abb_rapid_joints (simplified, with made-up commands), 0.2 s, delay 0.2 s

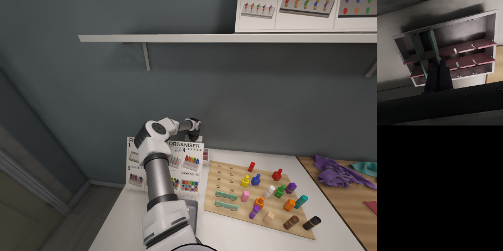R joints -31 103 126 69 63 64 -25, 868 41 74, 0 1 -100, -3 -100 -1, 2. Torso joints 682. Base. Camera 258 9 711, 82 8 -57, 10 -99 0
MoveAbsJ [-31.2,103.0,125.5,68.7,62.8,63.5,-25.3], v10, fine, tool0;
g_MoveTo 2.1;
Set_torso [681.8];
Set_base [0.0,0.0,0.0];

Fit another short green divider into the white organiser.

MoveAbsJ [-31.4,102.4,125.6,68.4,62.8,63.0,-25.4], v30, fine, tool0;
g_MoveTo 0.1;
Set_base [0.0,-0.2,0.0];
